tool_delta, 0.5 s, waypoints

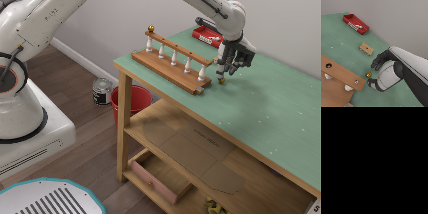R 316 584 948, -1 100 0, 66 1 75, 42, tips 21 35 176, 34 98 178, 9 98 178, -14 57 93, -30 55 85. Camera 1462, 7 64 77, 99 -11 0

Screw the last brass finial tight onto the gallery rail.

R505500522500500500486t501508500i500491500m500491500r500500500l500500499
